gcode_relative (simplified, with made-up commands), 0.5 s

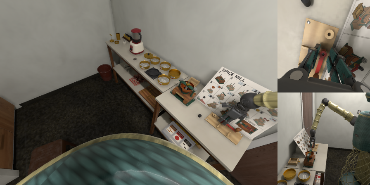R 676 -361 41, 0 0 -100, 88 -47 0, 31. Camera 119 33 730, 58 28 -77, 44 -90 0

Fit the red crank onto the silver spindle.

G91 G1 X-0.6 Y-0.4 Z-8.0 A0.1 B0.1 C-0.3 S31.4
